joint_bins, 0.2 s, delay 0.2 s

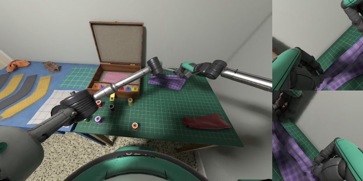R joints 71 73 -84 108 43 -33 43, 555 -290 140, 26 0 -97, 93 25 25, 0, tips 15 39 125, 21 52 126, 4 50 125, -12 47 122, -28 49 109. L joints 57 1 -64 79 8 -69 50, 571 -133 141, 25 -3 -97, -93 29 -25, 0, tips 16 -43 123, 21 -57 125, 5 -55 124, -13 -51 122, -28 -53 109. Torso joints 301. Base. Head 0 48. Camera 108 0 550, 61 0 -79, 0 -100 0

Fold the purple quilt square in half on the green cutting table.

125 130 127 131 127 127 130 0 128 128 128 128 128 128 128 128 128 128 128 128 128 128 128 124 129 127 132 129 124 128 0 128 128 128 128 128 128 128 128 128 128 128 128 128 128 128 128 128 128 128 128 128
